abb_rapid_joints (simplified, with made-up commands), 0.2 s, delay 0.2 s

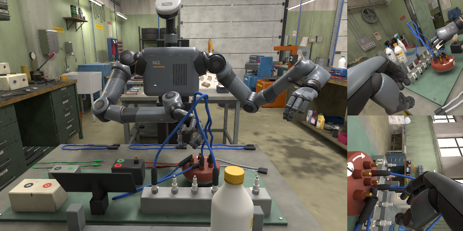R joints 41 25 -67 106 -20 -60 21, 572 94 168, 79 -18 -59, 40 87 27, 29, tips 17 24 123, 26 71 125, 6 70 124, -13 41 66. L joints -6 40 47 111 94 -95 -29, 422 470 221, 17 -39 -90, -82 45 -35, 24, tips 17 -27 124, 25 -67 124, 6 -67 124, -13 -40 67. Torso joints 659. Base. Camera 1281 106 473, -96 -8 -28, -8 100 -1
T_ROB_R: MoveAbsJ [40.7,24.7,-67.5,106.2,-19.8,-59.6,20.7], v10, fine, tool0;
T_ROB_R: g_MoveTo 29.4;
T_ROB_R: Set_thumb [17.2,24.4,123.5];
T_ROB_R: Set_index [25.7,70.5,124.8];
T_ROB_R: Set_middle [5.6,70.1,124.4];
T_ROB_R: Set_ring [-13.1,40.5,66.4];
T_ROB_L: MoveAbsJ [-6.3,39.5,47.5,110.8,94.5,-94.9,-28.8], v10, fine, tool0;
T_ROB_L: g_MoveTo 23.7;
T_ROB_L: Set_thumb [16.7,-26.6,123.8];
T_ROB_L: Set_index [25.3,-66.9,124.4];
T_ROB_L: Set_middle [5.6,-66.8,124.3];
T_ROB_L: Set_ring [-13.1,-40.2,67.0];
Set_torso [658.7];
Set_base [0.0,0.0,0.0];

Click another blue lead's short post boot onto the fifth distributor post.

T_ROB_R: MoveAbsJ [38.2,27.5,-60.7,108.9,-8.0,-55.9,23.3], v150, fine, tool0;
T_ROB_R: g_MoveTo 29.6;
T_ROB_R: Set_thumb [16.7,23.8,123.7];
T_ROB_R: Set_index [25.6,70.3,124.8];
T_ROB_R: Set_middle [5.6,70.2,124.3];
T_ROB_R: Set_ring [-13.3,40.5,65.7];
T_ROB_L: MoveAbsJ [-6.3,39.5,47.4,110.8,94.4,-94.9,-28.9], v10, fine, tool0;
T_ROB_L: Set_thumb [16.8,-26.7,124.0];
T_ROB_L: Set_index [25.2,-67.3,124.4];
T_ROB_L: Set_middle [5.6,-67.0,124.3];
T_ROB_L: Set_ring [-13.1,-40.2,67.2];
Set_torso [659.5];
